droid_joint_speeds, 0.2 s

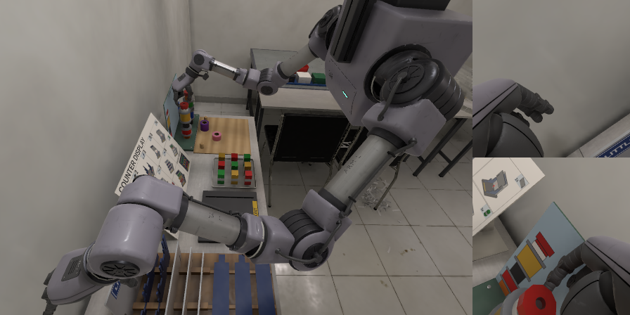R joints 27 26 80 42 -75 -32, 597 -411 1036, 0 -2 -100, 89 46 0, 20, tips 16 22 124, 22 69 126, 5 45 63, -12 43 55, -28 40 51. L joints 33 27 88 29 -84 -1, 617 440 1146, 0 -3 -100, -100 1 -1, 96, tips 15 12 123, 26 -105 124, 5 -106 125, -16 -106 122, -40 -102 103. Torso joints 625. Base. Camera 397 611 1633, -6 -73 -68, -100 2 7

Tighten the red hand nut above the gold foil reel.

[0.08, 0.04, -0.10, 0.18, -0.10, -0.30, 0.95, 0.000, 0.000, 0.000, 0.000, 0.000, 0.000, 0.000, 0.000, 0.000, 0.000, 0.000, 0.000, 0.000, 0.000, 0.000, -0.01, 0.00, 0.01, 0.00, 0.00, 0.00, 0.00, 0.000, 0.000, 0.000, 0.000, 0.000, 0.000, 0.000, 0.000, 0.000, 0.000, 0.000, 0.000, 0.000, 0.000, 0.000, 0.000, 0.000, 0.000, 0.00]
